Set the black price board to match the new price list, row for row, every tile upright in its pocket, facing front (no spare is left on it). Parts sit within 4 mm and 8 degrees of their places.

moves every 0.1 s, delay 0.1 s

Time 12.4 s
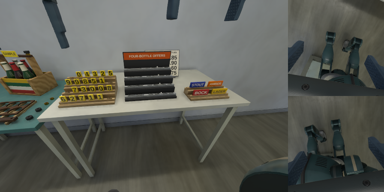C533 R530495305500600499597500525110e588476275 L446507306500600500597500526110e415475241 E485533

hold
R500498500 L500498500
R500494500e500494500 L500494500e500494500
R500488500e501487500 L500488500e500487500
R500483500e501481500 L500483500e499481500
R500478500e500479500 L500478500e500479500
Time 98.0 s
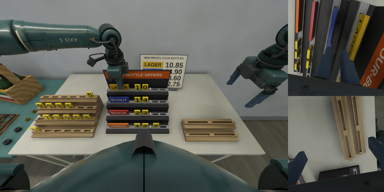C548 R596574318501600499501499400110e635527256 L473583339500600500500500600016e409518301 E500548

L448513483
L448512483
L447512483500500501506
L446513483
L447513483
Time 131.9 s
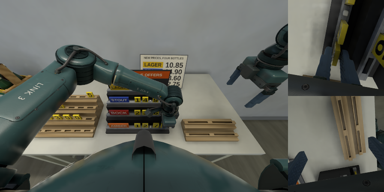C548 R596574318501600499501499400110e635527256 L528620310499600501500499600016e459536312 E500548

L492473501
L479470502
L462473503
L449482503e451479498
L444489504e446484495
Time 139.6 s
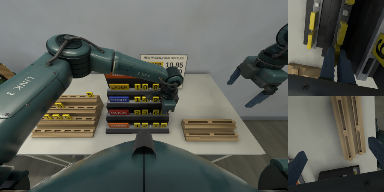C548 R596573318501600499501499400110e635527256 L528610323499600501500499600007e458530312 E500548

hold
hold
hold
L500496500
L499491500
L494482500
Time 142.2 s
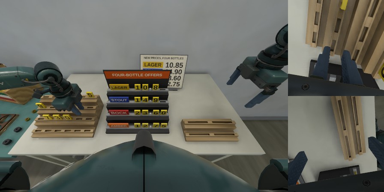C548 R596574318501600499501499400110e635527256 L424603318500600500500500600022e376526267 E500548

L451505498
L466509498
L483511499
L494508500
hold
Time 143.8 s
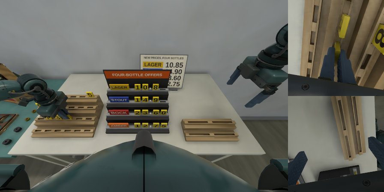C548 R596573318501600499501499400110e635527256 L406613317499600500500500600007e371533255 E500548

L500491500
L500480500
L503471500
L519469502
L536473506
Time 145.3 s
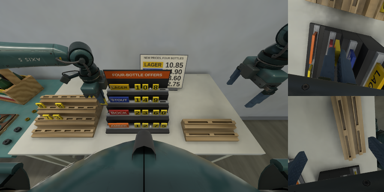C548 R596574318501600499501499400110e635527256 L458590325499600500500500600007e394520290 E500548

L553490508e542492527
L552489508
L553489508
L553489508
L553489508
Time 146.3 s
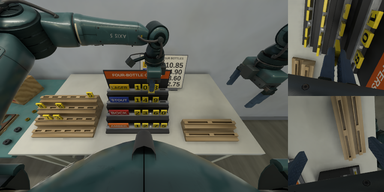C548 R596574318501600499501499400110e635527256 L514579334499600500500500600007e444516310 E500548

L531532505
L515540503e517519501
L503534502
L500522501500500499500
L499510500
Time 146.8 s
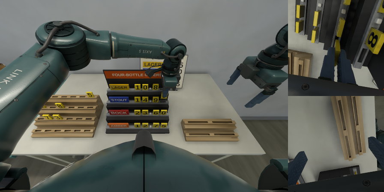C548 R596574318501600499501499400110e635527256 L528592336499600500500500600007e459524311 E500548

hold
hold
hold
L500500500
L500502500
L500506500
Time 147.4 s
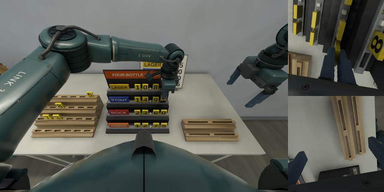C548 R596573318501600499501499400110e635527256 L528596336500600500500500600007e459525311 E500548

L500510500
L500510500
L500508500
hold
hold
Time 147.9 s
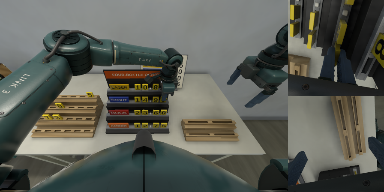C548 R596573318501600499501499400110e635527256 L528600336500600500500500600007e459528311 E500548

hold
L500500500500500500510
L500500500500500500509
hold
hold
L500498500
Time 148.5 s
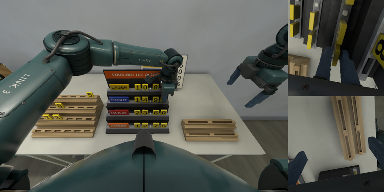C548 R596573318501600499501499400110e635527256 L528600336500600500500500600016e459528311 E500548

L500494500
L498486500
L494476500
L483471502
L468472503
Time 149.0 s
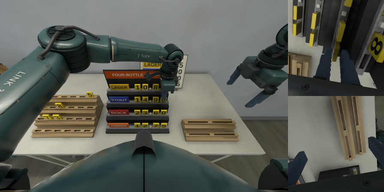C548 R596573318501600499501499400110e635527256 L527595336500600500500500600016e457525311 E500548

L455479504
L448486504
L446492504
L446494504e453493491
L446495504e455493488
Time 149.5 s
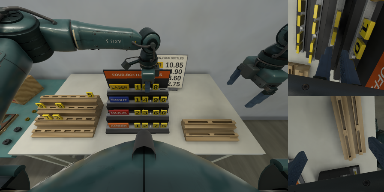C548 R597573318501600499501499400110e635527256 L504585338500600500500500600016e435518310 E500548

L446494504
L445494504500500501506
L446494504
L446495505
L446494505
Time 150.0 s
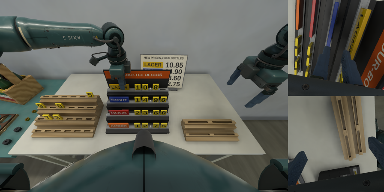C548 R597573318501600499501499400110e635527256 L478582340500600500500500600021e411516302 E500548

L446494504
L446494504e469501476
L446497505e472502476
L446502505e475505477
L454513504
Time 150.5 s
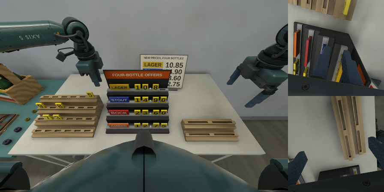C548 R596574318501600499501499400110e635527256 L447579342500600500500500600022e393518289 E500548

L466528503
L479534502500500500500
L490529501
L497517500
L500507500
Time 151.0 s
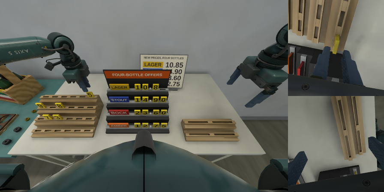C548 R597573318501600499501499400110e635527256 L431590343500600500500500600022e387524284 E500548

hold
hold
L501507500
L501513500
L500513500
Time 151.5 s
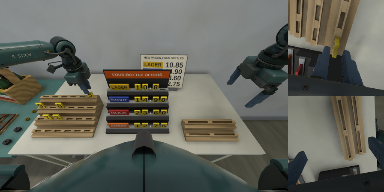C548 R596573318501600499501499400110e635527256 L431594343500600500500500600022e387525284 E500548

L500509500500500501478
L500505500
L500503500500500500500
hold
L500500500
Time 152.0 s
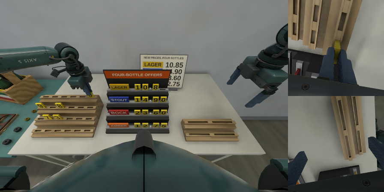C548 R596573318501600499501499400110e635527256 L431598343499600500500500600008e387527285 E500548

L500497500
L500491500
L500478500
L502467500e500485497
L510458500
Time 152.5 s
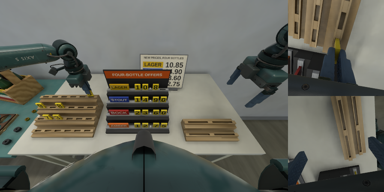C548 R596573318501600499501499400110e635527256 L431595343499600500500500600007e387526284 E500548

L520455501
L533462501
L545473502
L553484503
L555490503e535487525
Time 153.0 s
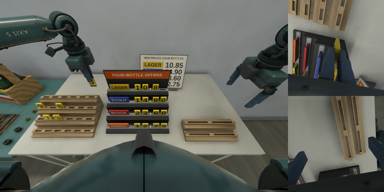C548 R597574318501600499501499400110e635527256 L444575344499600500500500600007e393517289 E500548

L556493503
L555493503
L555493503
L555493504
L556493503
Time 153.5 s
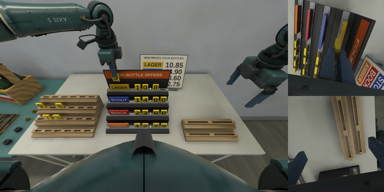C548 R596574318501600499501499400110e635527256 L470570346499600500500500600007e413512301 E500548

L556493503
L555493503e549495510
L554494503
L555494503
L556496503
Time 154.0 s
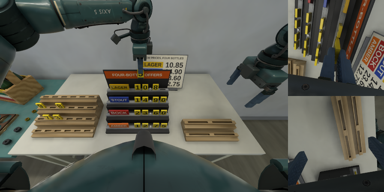C548 R596574318501600499501499400110e635527256 L502566348499600500500500600007e439510308 E500548

L551507503
L545521503
L530536502
L515543502
L504538501
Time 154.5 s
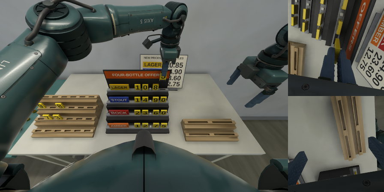C548 R596574318501600499501499400110e635527256 L526573349499600500500500600007e464517308 E500548

L501525501500500499500
L500512500
hold
hold
hold
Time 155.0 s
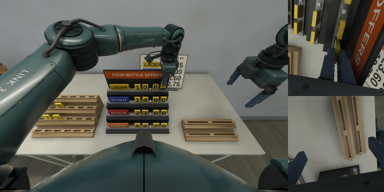C548 R596573318501600499501499400110e635527256 L528585349500600500500500600007e464523309 E500548

hold
L500501500
L500502500
L500506500
L500510500
L500510500
L500507500
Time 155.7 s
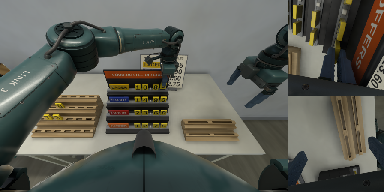C548 R596573318501600499501499400110e635527256 L528587349500600500500500600007e464524310 E500548

L500504500
hold
hold
L500501500500500500510
L500501500500500500509
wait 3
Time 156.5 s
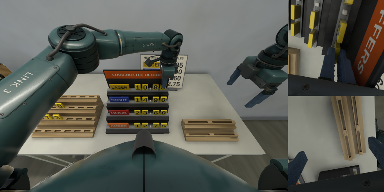C548 R596573318501600499501499400110e635527256 L528589349499600501500499600007e465525310 E500548

hold
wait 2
L500497500
L500493500
L496485499
L488476497
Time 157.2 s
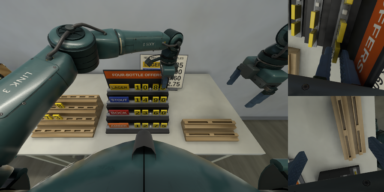C548 R596573318501600499501499400110e635527256 L528588349499600501500499600016e464524310 E500548

L475473493
L459479487e453476501
L448488484
L444494483
L445497483
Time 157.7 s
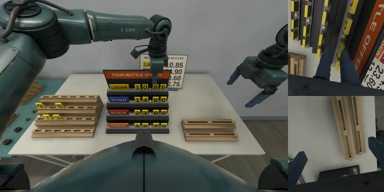C548 R596574318501600499501499400110e635527256 L512578345500600501500499600016e446515310 E500548

L445498483
L444498483
L443498483500500501500
L444498484
L444498484e451499472
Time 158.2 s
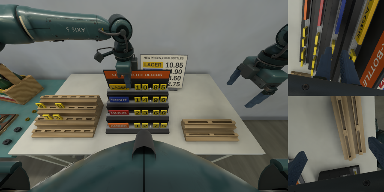C548 R597574318501600499501499400110e635527256 L483576335500600501500499600016e416512302 E500548

L444498483500500500540e453501468
L444498483500500500540e455505465
L443498483499500501540e457509462
L444497483499500501540e461511460
L445497483500500501540e464513457
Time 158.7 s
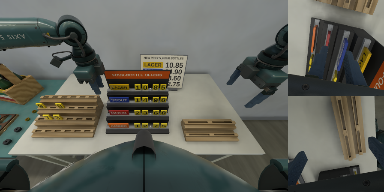C548 R597574318501600499501499400110e635527256 L453575326500600501500499600034e391514285 E500548

L446498484500500500540e468515456
L454498486500500500540
L467499490499500501540
L481499495499500501540
hold
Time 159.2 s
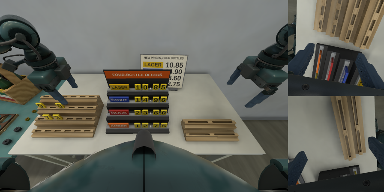C548 R597573318501600499501499400110e635527256 L429574319500600501500499600079e376521265 E500548

hold
hold
hold
hold
hold
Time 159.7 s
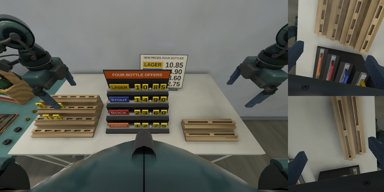C548 R596573318501600499501499400110e635527256 L427573318500600500500500600110e375522263 E500548

hold
hold
hold
hold
hold
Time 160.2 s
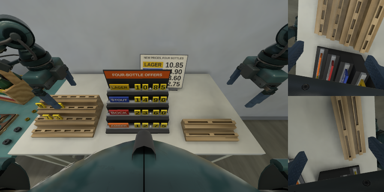C548 R596573318501600499501499400110e635527256 L427573318500600500500500600110e375522264 E500548

hold
hold
hold
hold
hold
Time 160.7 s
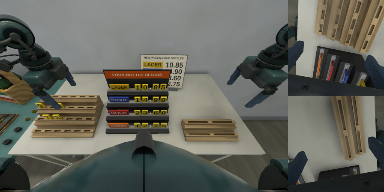C548 R596573318501600499501499400110e635527256 L427573318500600500500500600110e375522264 E500548

done
